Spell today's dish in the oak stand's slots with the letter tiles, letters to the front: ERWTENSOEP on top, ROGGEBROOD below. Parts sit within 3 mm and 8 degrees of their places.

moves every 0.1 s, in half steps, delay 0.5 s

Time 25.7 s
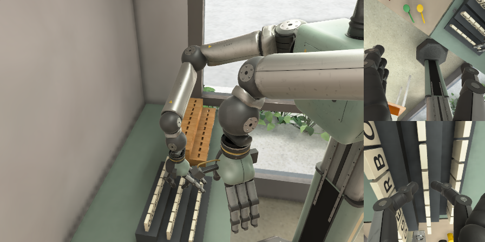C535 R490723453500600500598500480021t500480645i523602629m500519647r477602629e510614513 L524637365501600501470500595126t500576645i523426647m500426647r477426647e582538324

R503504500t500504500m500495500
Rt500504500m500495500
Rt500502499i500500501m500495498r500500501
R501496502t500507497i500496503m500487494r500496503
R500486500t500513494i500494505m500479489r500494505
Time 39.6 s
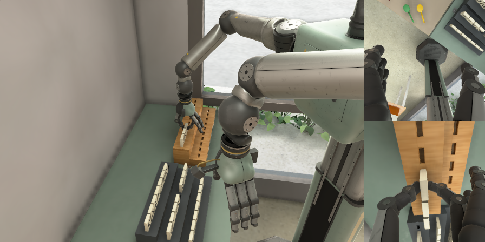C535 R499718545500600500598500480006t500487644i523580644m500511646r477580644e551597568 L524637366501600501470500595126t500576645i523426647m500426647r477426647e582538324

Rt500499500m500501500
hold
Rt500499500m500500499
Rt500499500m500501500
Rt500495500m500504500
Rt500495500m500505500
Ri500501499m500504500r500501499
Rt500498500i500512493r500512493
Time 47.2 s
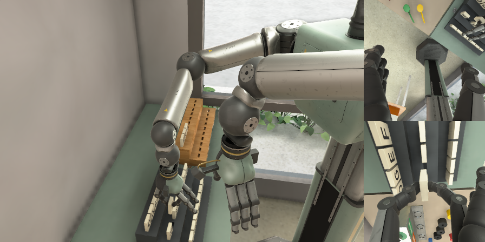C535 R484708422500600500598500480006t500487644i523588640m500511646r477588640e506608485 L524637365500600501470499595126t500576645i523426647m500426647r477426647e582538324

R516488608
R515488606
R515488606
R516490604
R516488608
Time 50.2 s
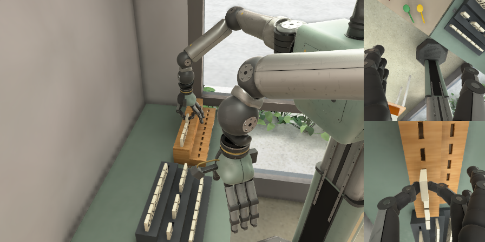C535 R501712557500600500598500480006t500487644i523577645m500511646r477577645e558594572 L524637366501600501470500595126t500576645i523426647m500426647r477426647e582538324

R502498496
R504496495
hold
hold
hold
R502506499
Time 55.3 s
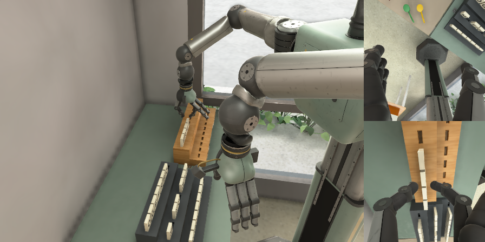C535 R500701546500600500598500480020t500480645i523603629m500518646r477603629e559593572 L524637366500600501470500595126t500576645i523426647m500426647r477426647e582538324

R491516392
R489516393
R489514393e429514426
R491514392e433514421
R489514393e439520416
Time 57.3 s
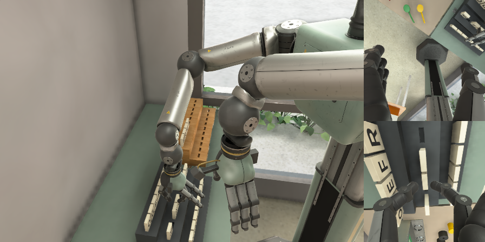C535 R487721433500600500598500480020t500480645i523603629m500518646r477603629e506611494 L524637365500600501470499595126t500576645i523426647m500426647r477426647e582538324

hold
hold
R502498503
R501498504
hold
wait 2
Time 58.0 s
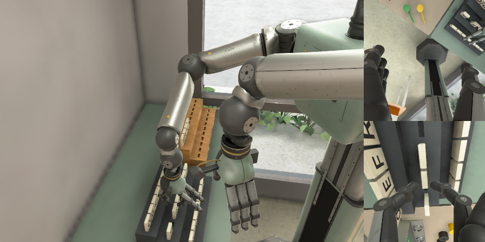C535 R486722431500600500598500480020t500480645i523603629m500518646r477603629e507613491 L524637365500600501470499595126t500576645i523426647m500426647r477426647e582538324

R502512499
R502528499t500501500
R503536500t500504500m500496500
R502532499
R503524500t500504500
R501512502t500504500m500496500
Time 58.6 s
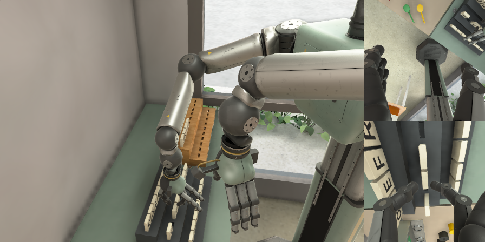C535 R486722432500600500598500480020t500480645i523603629m500518646r477603629e507613491 L524637365500600501470499595126t500576645i523426647m500426647r477426647e582538324

R502504503t500504500m500496500
Rt500504500
Rt500501500m500499500
R503496500t500505498i500497502m500491497r500497502
R503486500t500510495i500494505m500483492r500494505
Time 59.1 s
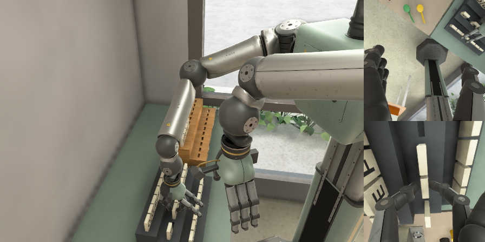C535 R486731431500600500598500480014t500483645i523603629m500515646r477603629e508617488 L524637365500600501470499595126t500576645i523426647m500426647r477426647e582538324

R501470502t500513493i500494505m500478489r500494505
R501444502t500513494i500494505m500480490r500494505
R501420502t500514494i500494505m500479490r500494505
R502410503t500513495i500493505r500493505
R502406509i500493504r500493504e488446521
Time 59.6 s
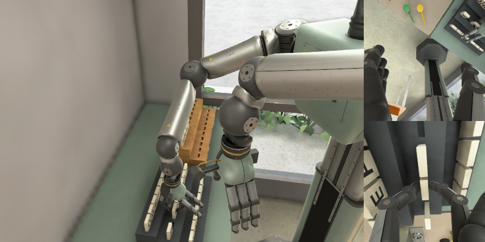C535 R486731431500600500598500480010t500486645i523603629m500513647r477603629e508618489 L524637365500600501470499595126t500576645i523426647m500426647r477426647e582538324

R504418529i500493504r500493504e492450536
R508434554i500493504r500493504
R513454580i500493504r500493504
R514468598i500493504r500493504
R515480606i500493503r500493503
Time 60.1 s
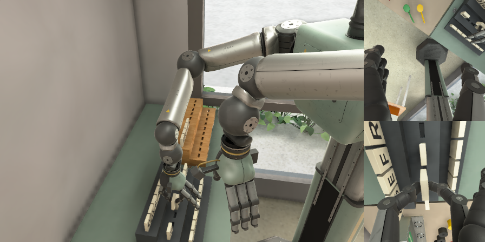C535 R486715432500600500598500480006t500488644i523593637m500511646r477593637e506609494 L524637365501600501470499595126t500576645i523426647m500426647r477426647e582538324

R515486606
R517488605
R516488604e540486583
R515488606e546482581
R517488605
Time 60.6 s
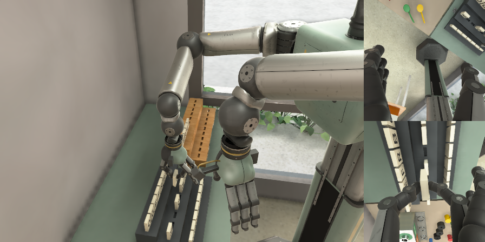C535 R488700445500600500598500480006t500488644i523583642m500511646r477583642e507599513 L524637365501600501470499595126t500576645i523426647m500426647r477426647e582538324

R516488608
R517488605
R517488605
R517488605502500499500
R516486604
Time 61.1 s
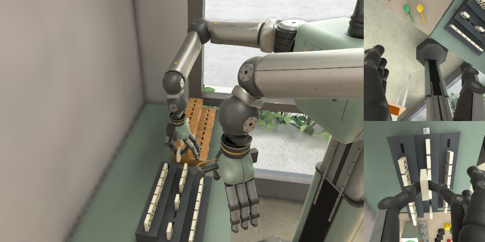C535 R492696477500600500598500480006t500488644i523578645m500511646r477578645e518595539 L524637366500600501470500595126t500576645i523426647m500426647r477426647e582537324

R516486604
R516488604
R517488605
R517486605e567504532
R516486604e559506525
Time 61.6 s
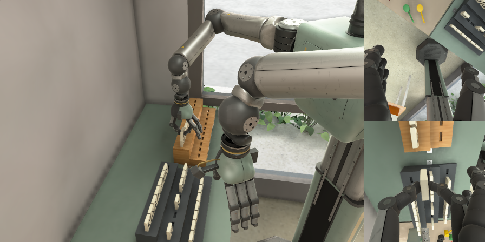C535 R495693507500600500598500480006t500488644i523578645m500511646r477578645e537592559 L524637366501600501470500595126t500576645i523426647m500426647r477426647e582537324

R517488605e554504519
R514492602500500500500e544500515
R515506594e532502509
R514520582e519502506
R511542557e500504500
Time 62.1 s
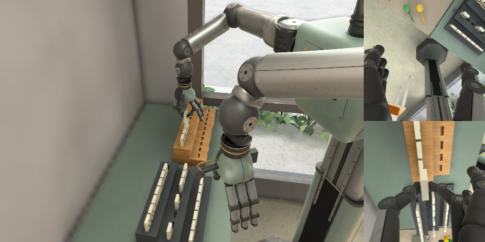C535 R499690536500600500598500480006t500488644i523578645m500511646r477578645e557591571 L524637366500600501470500595126t500576645i523426647m500426647r477426647e582537324

R508560534
R505570514
R504574502
R503558498
R503536498
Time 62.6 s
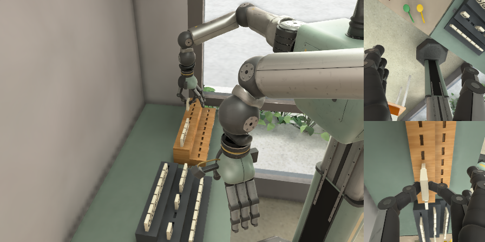C535 R502691563500600500598500480006t500488644i523578645m500511646r477578645e569592575 L524637366500600501470500595126t500576645i523426647m500426647r477426647e582538324

R504516499500500500500
R503502500
hold
hold
hold
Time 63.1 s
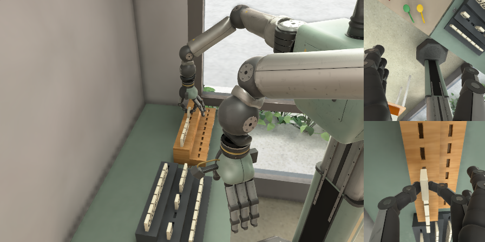C535 R503710568500600500598500480006t500488644i523578645m500511646r477578645e563593573 L524637366501600501470500595126t500576645i523426647m500426647r477426647e582538324

hold
R502496496
R504496495
hold
hold
hold
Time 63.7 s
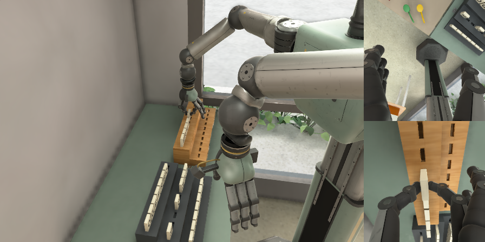C535 R503712568500600500598500480006t500488644i523578645m500511646r477578645e561594573 L524637366500600501470500595126t500576645i523426647m500426647r477426647e582538324

R502508499
R500516497
R502516496
R503514498
R504512499
R503512500
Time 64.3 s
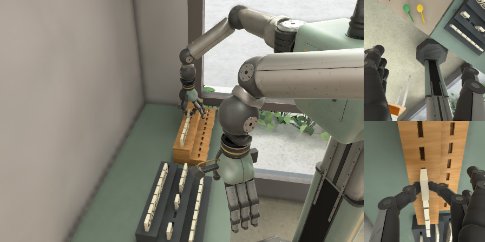C535 R503712567500600500598500480006t500488644i523578645m500511646r477578645e561594573 L524637366501600501470500595126t500576645i523426647m500426647r477426647e582538324

R502510499
R503506498
R503502498
hold
hold
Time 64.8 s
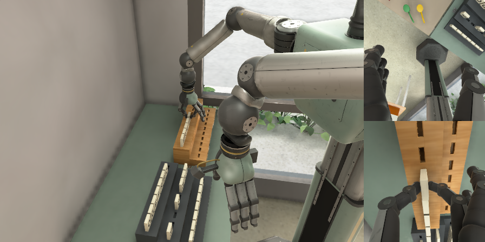C535 R503716567500600500598500480006t500488644i523578645m500511646r477578645e559595572 L524637366501600501470500595126t500576645i523426647m500426647r477426647e582538324

Rt500507497m500489495
R503498500t500499500m500499500
Rm500501500
Rt500499500
Rt500499500m500501500
Rt500498500i500502499r500502499
